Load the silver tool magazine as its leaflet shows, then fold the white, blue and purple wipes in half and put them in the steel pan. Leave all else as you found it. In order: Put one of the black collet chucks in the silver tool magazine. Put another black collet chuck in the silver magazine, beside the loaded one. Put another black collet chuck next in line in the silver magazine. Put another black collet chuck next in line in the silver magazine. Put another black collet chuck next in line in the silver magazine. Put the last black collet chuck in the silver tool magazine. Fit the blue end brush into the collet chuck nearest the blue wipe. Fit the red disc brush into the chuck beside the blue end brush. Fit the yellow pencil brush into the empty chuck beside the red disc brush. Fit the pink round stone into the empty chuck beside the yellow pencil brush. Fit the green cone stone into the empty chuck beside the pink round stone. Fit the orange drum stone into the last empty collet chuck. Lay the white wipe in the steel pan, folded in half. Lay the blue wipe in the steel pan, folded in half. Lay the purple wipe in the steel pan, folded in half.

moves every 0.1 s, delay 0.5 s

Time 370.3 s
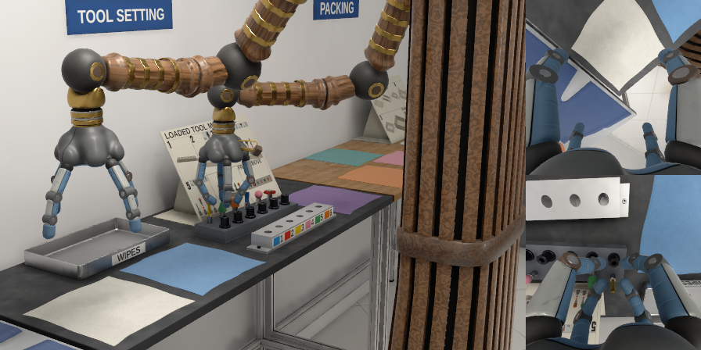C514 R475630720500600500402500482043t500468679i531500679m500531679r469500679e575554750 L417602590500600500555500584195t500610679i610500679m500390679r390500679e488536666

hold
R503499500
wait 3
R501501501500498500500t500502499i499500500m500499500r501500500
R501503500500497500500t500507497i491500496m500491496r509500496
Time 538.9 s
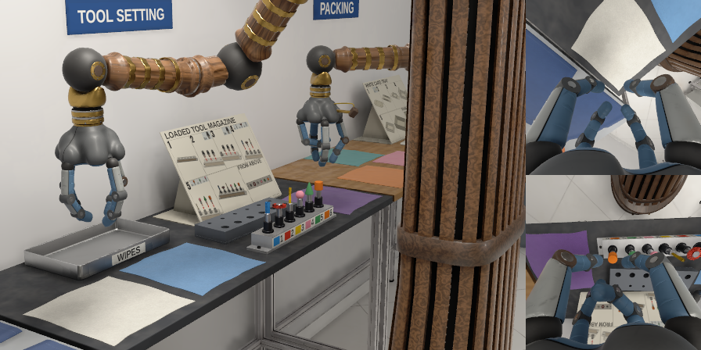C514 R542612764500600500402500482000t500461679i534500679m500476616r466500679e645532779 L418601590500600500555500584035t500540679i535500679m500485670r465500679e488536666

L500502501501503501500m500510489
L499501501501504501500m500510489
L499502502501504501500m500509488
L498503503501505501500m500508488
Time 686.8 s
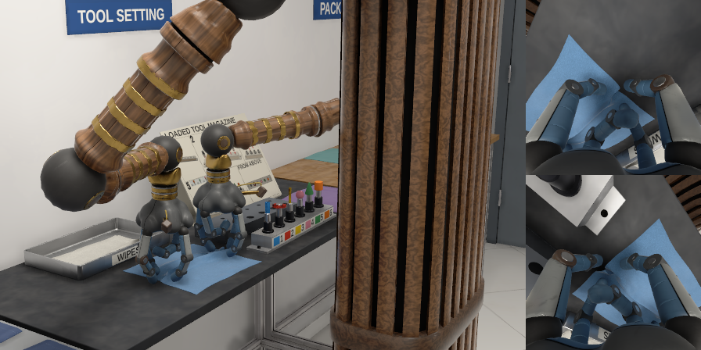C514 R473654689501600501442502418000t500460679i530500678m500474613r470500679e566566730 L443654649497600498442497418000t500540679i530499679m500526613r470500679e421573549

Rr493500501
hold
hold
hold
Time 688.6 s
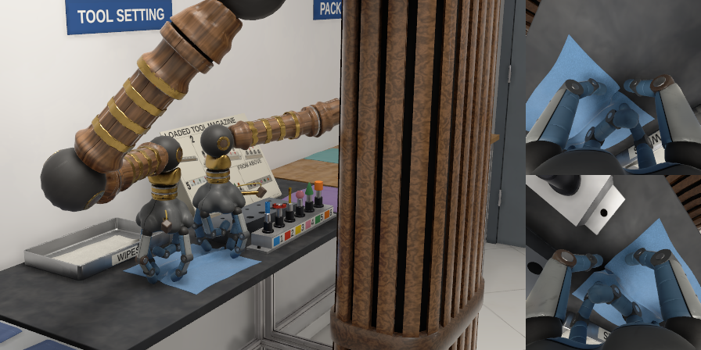C514 R473655689501600501442502418000t500460679i543500678m500474613r458500678e566566730 L443654649497600498442497418000t500540679i530499679m500526613r470500679e421573549

hold
hold
hold
hold
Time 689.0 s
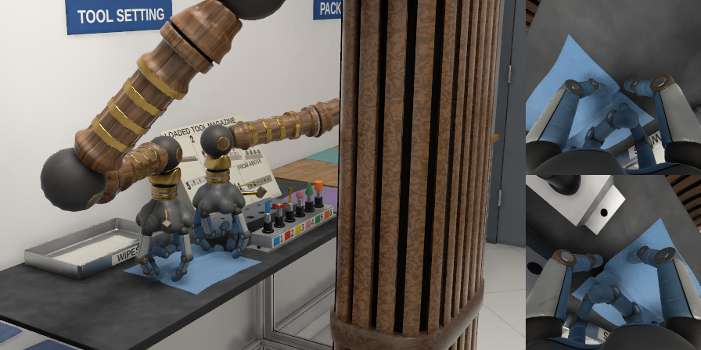C514 R473655689501600501442502418000t500460679i549500678m500474613r452500678e566567730 L443654649497600498442497418000t500540679i530499679m500526613r470500679e421573549

hold
hold
R501499499 L500500499
R501498499
R501497499 L501500499
R500496499 L501501499
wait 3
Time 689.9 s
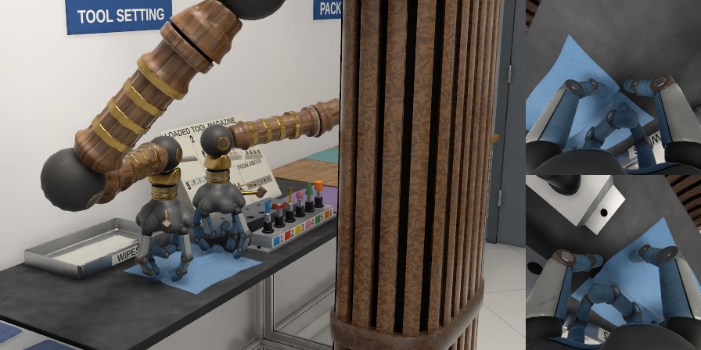C514 R473655689501600501442502418000t500460679i552500678m500474613r448500678e566566730 L443654649497600498442497418000t500540679i530499679m500526613r470500679e421573549

Ri495500502r505500502
hold
Ri494500501r506500501
Ri491500500r509500500
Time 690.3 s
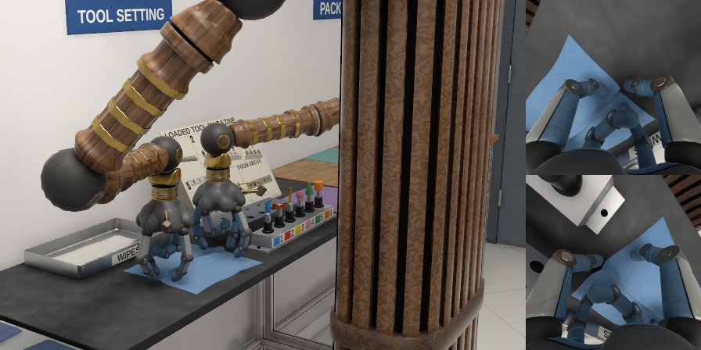C514 R473654689501600501442502418000t500460679i554500679m500474613r446500679e566566730 L443655649498600498442497418000t500540679i530500678m500526613r470500679e421573549

Ri491500499r509500499
Ri491500499r509500499
Ri493500499r507500499
hold
hold
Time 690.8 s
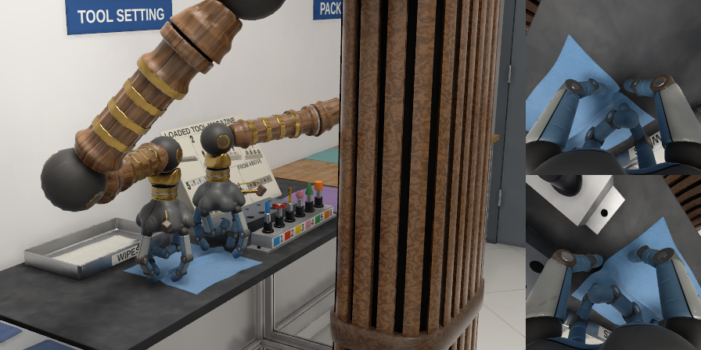C514 R473654689501600501442502418000t500460679i548500680m500474613r452500680e566566730 L443655649498600498442497418000t500540679i530500678m500526613r470500679e421573549

hold
Li493500500
hold
Li493500500
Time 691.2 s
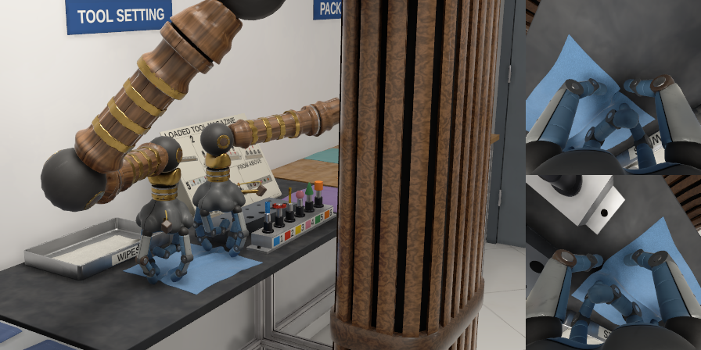C514 R473654689501600501442502418000t500460679i538500679m500474613r462500679e566566730 L443655649498600498442497418000t500540679i530500678m500526613r470500679e421573549

Li493500500
Li493500500
hold
Li493499499
Li493499499
Li493499499
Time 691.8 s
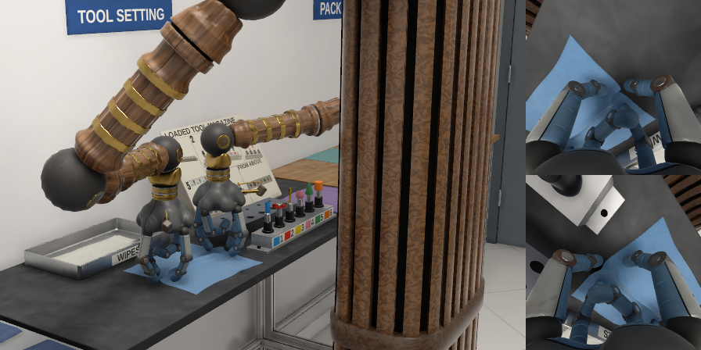C514 R473654689501600501442502418000t500460679i537500679m500474613r462500679e566566730 L443654649498600498442497418000t500540679i527500680m500526613r470500679e421573549

Li493498499
Li493498499
Li493498499
Li493497499
Li493497499
L498504500i493497499
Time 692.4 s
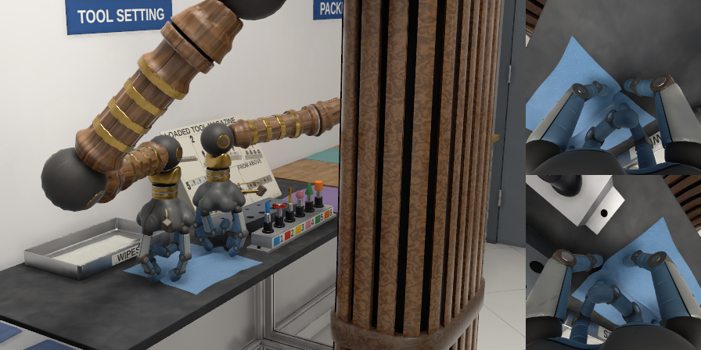C514 R473654689501600501442502418000t500460679i537500679m500474613r462500679e566566730 L444654649499600498442497418000t500540679i525500682m500526613r470500679e421573550

Li493497499
Li492497498
hold
L498505500i492497497
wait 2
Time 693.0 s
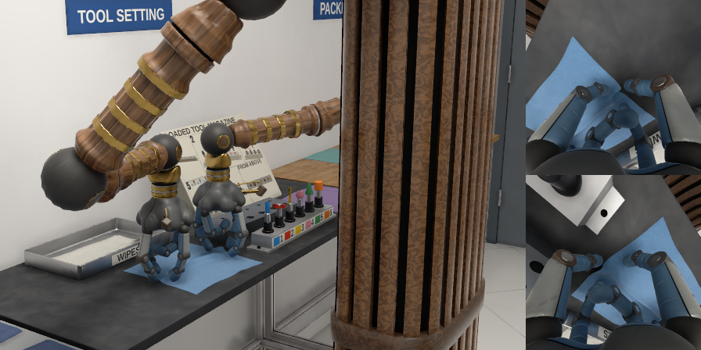C514 R473654689501600501442502418000t500460679i537500679m500474613r462500679e566566730 L443653649499600498442497419000t500540679i523500684m500526613r470500679e420573550

hold
L498504500
hold
hold
hold
Li492497497
Li492497498
hold
hold
L498504500
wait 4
L498504500
hold
hold
hold
L498503500
Li491497498
hold
hold
Li494498498
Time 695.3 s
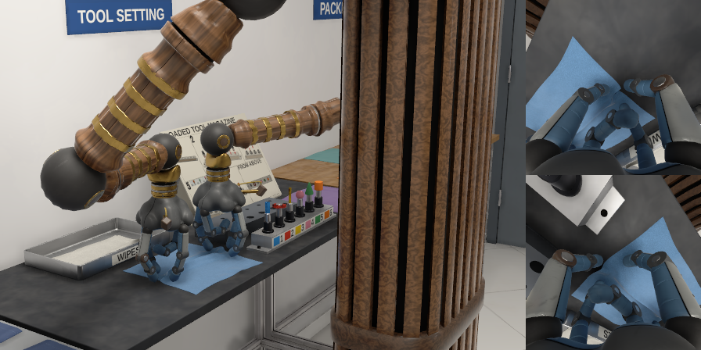C514 R473654689501600501442502418000t500460679i537500679m500474613r462500679e566566730 L443653649499600498442497419000t500540679i523499685m500526613r470500679e420573550

hold
Li493498497
hold
hold
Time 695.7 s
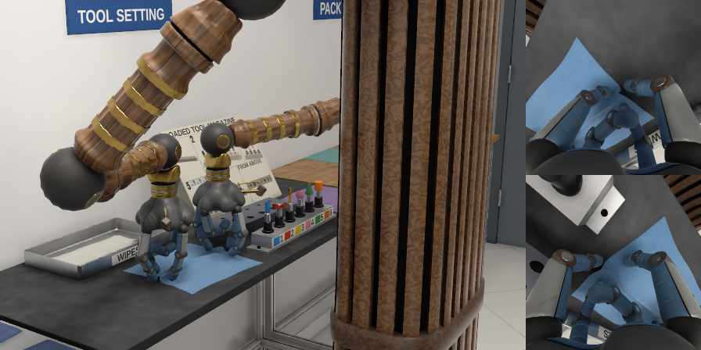C514 R473654689501600501442502418000t500460679i537500679m500474613r462500679e566566730 L443653649498600498442497418000t500540679i519498685m500526613r470500679e420573550

L499502500
hold
Li496499499
hold
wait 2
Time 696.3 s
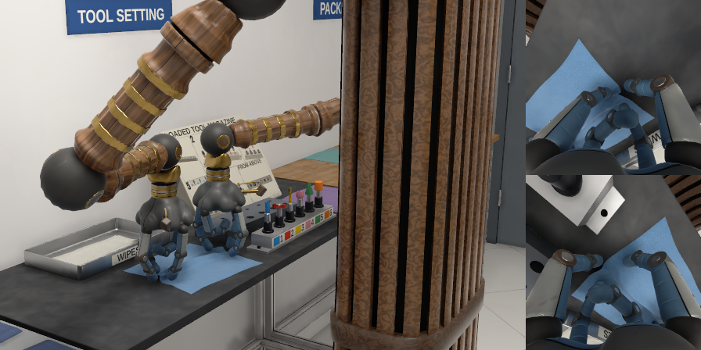C514 R473654689501600501442502418000t500460679i537500679m500474613r462500679e566566730 L443653649498600498442497418000t500540679i516497684m500526613r470500679e420573549

hold
L500500500
R501500499
R501501499
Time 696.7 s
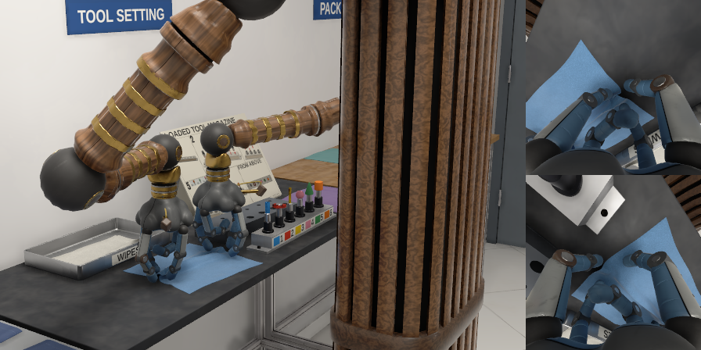C514 R473654689501600501442502418000t500460679i537500679m500474613r462500679e566566730 L443653649498600498442497418000t500540679i513497683m500526613r470500679e420573549

hold
L501499499
R500500499
hold
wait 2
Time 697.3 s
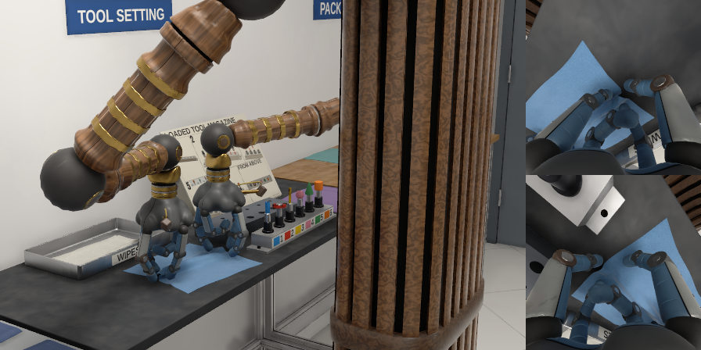C514 R474654689501600501442502418000t500460679i537500679m500474613r462500679e566566730 L443654649498600498442497418000t500540679i512496683m500526613r470500679e420573549

Ri494500501 L500499498
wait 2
Ri494500501
Ri494500500
hold
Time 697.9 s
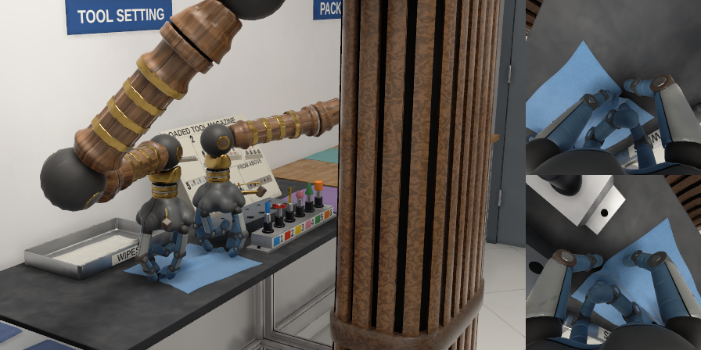C514 R473654689501600501442502418000t500460679i537500679m500474613r462500679e566566730 L443653649497600498442497418000t500540679i511496682m500526613r470500679e420573549

R500501499i494501500
Ri494501500
hold
Ri494501500
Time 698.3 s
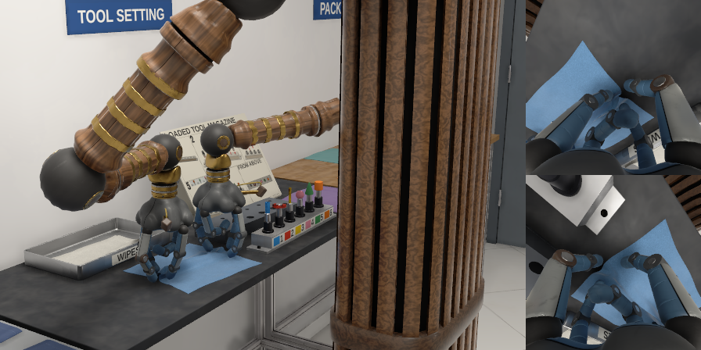C514 R473654689501600501442502418000t500460679i533500681m500474613r462500679e566566730 L443653649497600498442497418000t500540679i511496682m500526613r470500679e420573549

hold
Ri494501500
hold
Ri494501500
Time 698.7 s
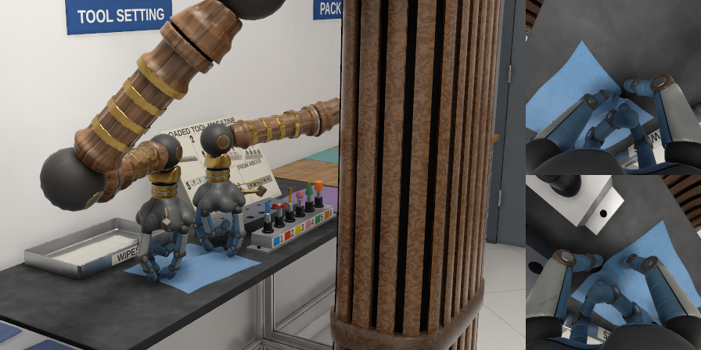C514 R474654689502600501442502418000t500460679i528499682m500474613r462500679e566566730 L443653649497600498442497418000t500540679i511496682m500526613r470500679e420573549

Ri493501499
Ri492501499
R499503501i491501498
R499503501i490501497
R499503501i489501496
Ri488501496
hold
Ri490501496
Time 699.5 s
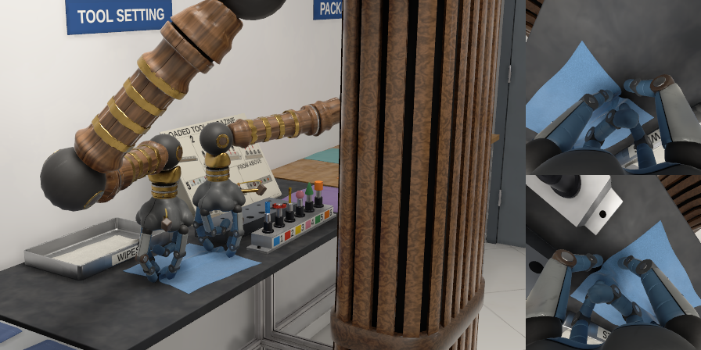C514 R474653689503600501442502418000t500460679i526499685m500474613r462500679e566566730 L443653649497600498442497418000t500540679i511496682m500526613r470500679e420573549

hold
hold
hold
Ri498500499
hold
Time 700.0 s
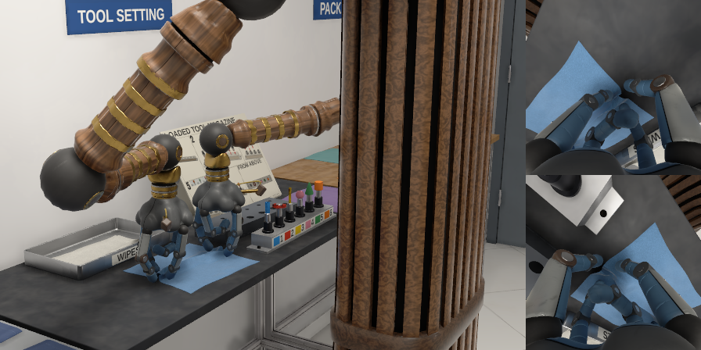C514 R473654689502600501442502418000t500460679i518499682m500474613r462500679e566566730 L443653649497600498442497418000t500540679i511496682m500526613r470500679e420573549

hold
hold
R501499499
hold
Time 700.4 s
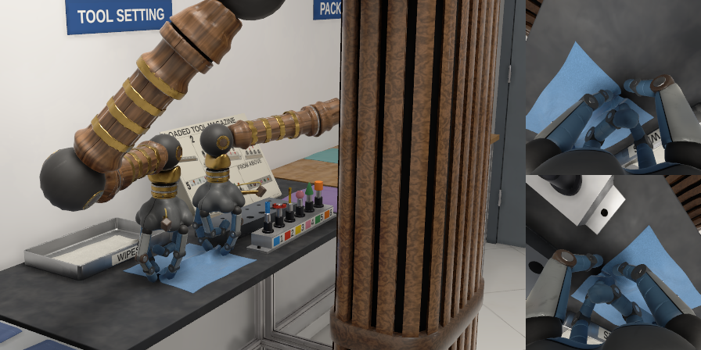C514 R473654689501600501442502418000t500460679i511500679m500474613r462500679e566566730 L443653649497600498442497418000t500540679i511496682m500526613r470500679e420573549

hold
R500498499
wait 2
Li503500500
Li503503500
Li504504500
Li501503499
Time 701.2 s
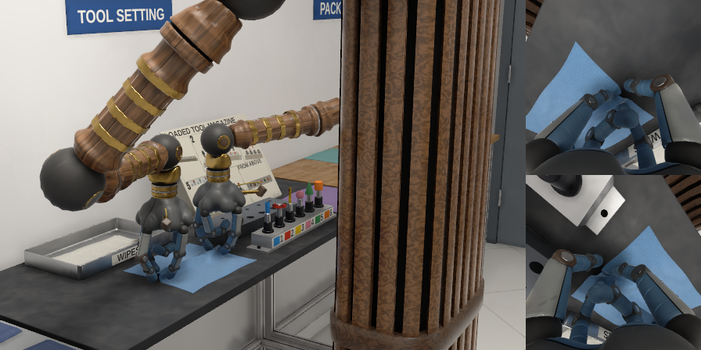C514 R473654689501600501442502418000t500460679i510500679m500474613r462500679e566566730 L443653649497600498442497418000t500540679i511496682m500526613r470500679e420573549

Li498502498
Li496501497
hold
hold
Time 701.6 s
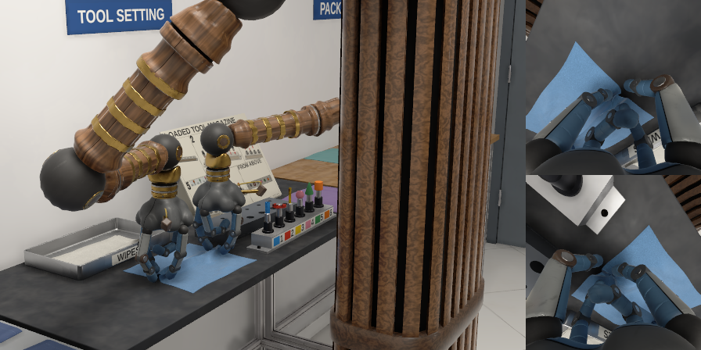C514 R473654689501600501442502418000t500460679i510500679m500474613r462500679e566566730 L443653649497600498442497418000t500540679i513498682m500526613r470500679e420573549

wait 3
R501500499500500499500 L500500499499500499500
R501501499499500498500 L500501499
L501502499499500498500
L501501499
R500499498500500499500 L500500499499500499500
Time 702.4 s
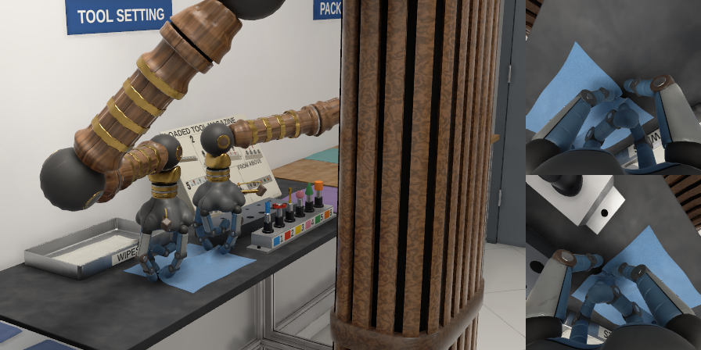C514 R473654689501600501442502418000t500460679i510500679m500474613r462500679e566566730 L443653649497600498442497418000t500540679i510500679m500526613r470500679e420573549

hold
hold
L501500499
hold
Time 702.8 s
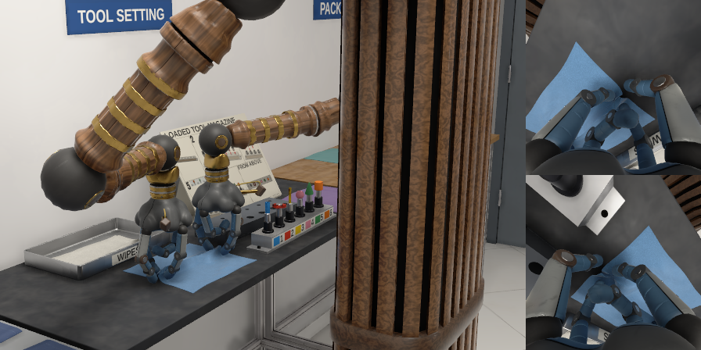C514 R474654689503600500442502418000t500460679i510500679m500474613r463500679e565566730 L443654649500600497442497418000t500540679i510500679m500526613r470500679e421573550

Lr507500500
hold
Lr507500500
Lr507500500
Lr507500500
Lr507500500
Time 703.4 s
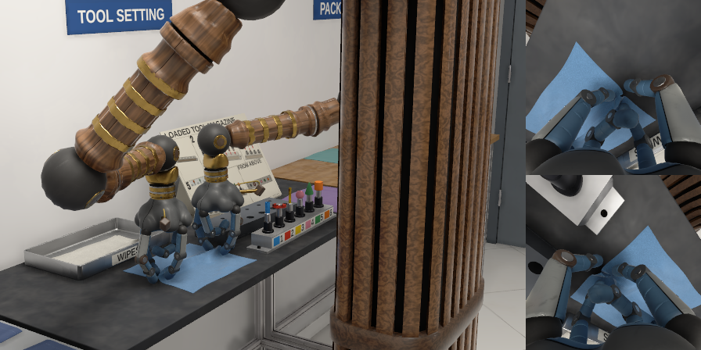C514 R473654689504600500442503418000t500460679i510500679m500474613r463500679e565566730 L443654649500600496442497418000t500540679i510500679m500526613r470500679e421573551

Lr507500500
Lr507500499
Lr507500499
Lr507500499
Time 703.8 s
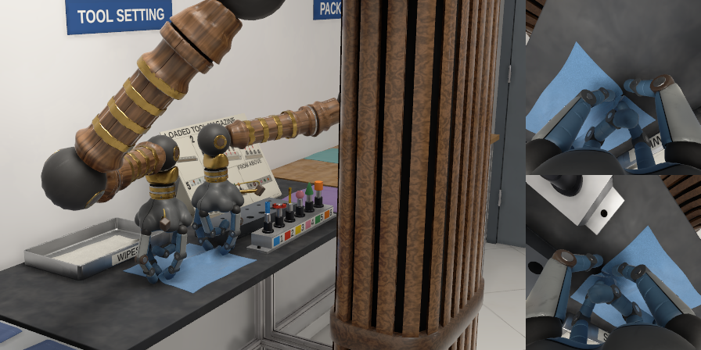C514 R473654689504600500442503418000t500460679i510500679m500474613r463500679e565566730 L443654649500600496442497418000t500540679i510500679m500526613r477500679e421573551

Lr506500499
hold
Lr505500498
hold
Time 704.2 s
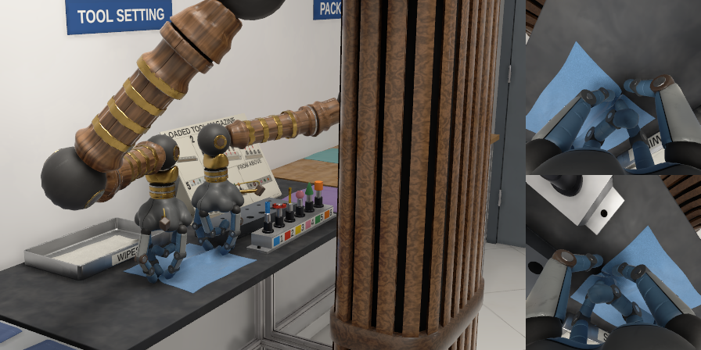C514 R473654689504600500442503418000t500460679i510500679m500474613r463500679e565566730 L443654649500600496442497418000t500540679i510500679m500526613r482500680e420573551

hold
hold
Rr506500501
hold
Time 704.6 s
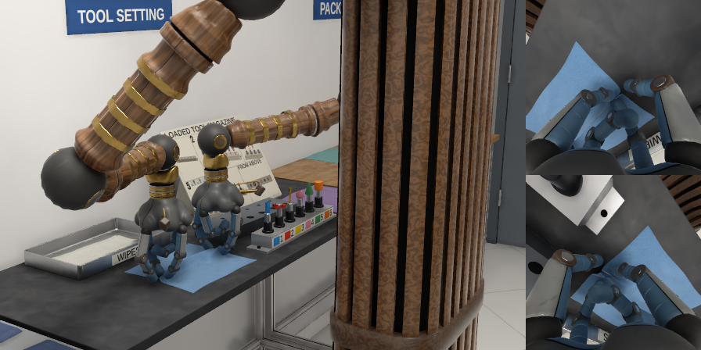C514 R473654689504600500442503418000t500460679i510500679m500474613r463500679e565566730 L443654649500600496442497418000t500540679i510500679m500526613r486500681e420573551

hold
R501500499r506500501
Rr506500500
Rr506500500
Rr506500500
Rr506501500
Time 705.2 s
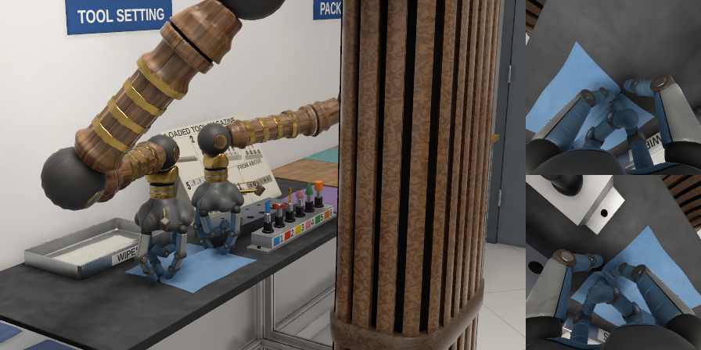C514 R473654689504600500442503418000t500460679i510500679m500474613r466500680e565566730 L443654649500600496442497418000t500540679i510500679m500526613r487500680e420573551

hold
Rr506501500
hold
Rr506501500
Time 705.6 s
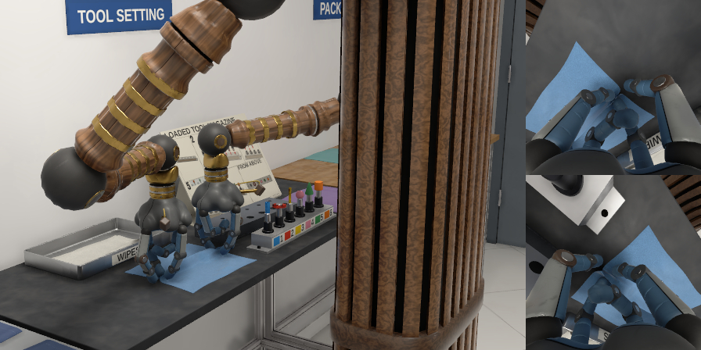C514 R473654689504600500442503418000t500460679i510500679m500474613r470500681e565566730 L443654649500600496442497418000t500540679i510500679m500526613r487500680e421573551

R502502498499499499500
Rr506502500
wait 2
R502503497r505502499
hold
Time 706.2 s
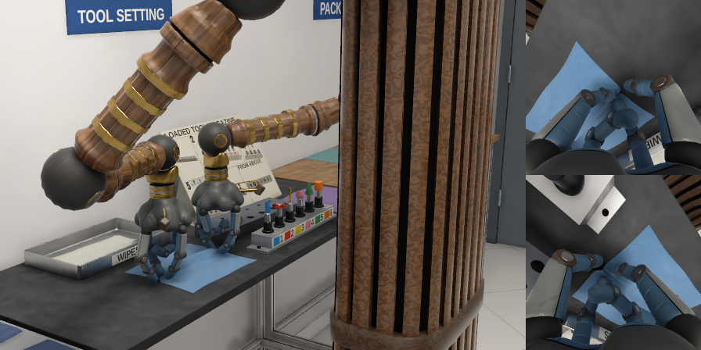C514 R473653690503600501443502418000t500461679i510500679m500474613r473500683e565566730 L443654649500600496442497418000t500540679i510500679m500526613r487500680e421573551

hold
hold
hold
R502502497
hold
hold
Rr505502499
R502502497
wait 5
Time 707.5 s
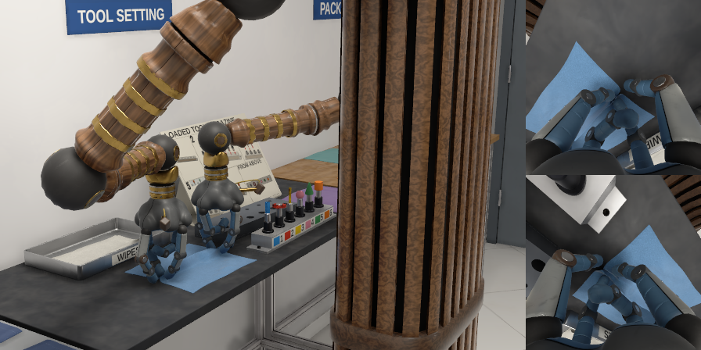C514 R473653690503600501443502418000t500461679i510500679m500474613r475500685e565566731 L443654649500600496442497418000t500540679i510500679m500526613r487500680e421573551

R502502497r506502499
hold
hold
hold
hold
R502502497
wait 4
Rr505502499
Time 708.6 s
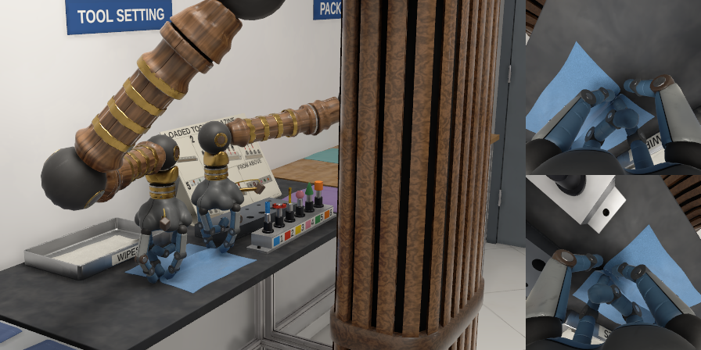C514 R473653690503600501443502418000t500461679i510500679m500474613r475500686e565566731 L443654649500600496442497418000t500540679i510500679m500526613r487500680e421573551

hold
hold
Rr505502499
R502501498
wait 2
Rr504501499
hold
Rr505501499
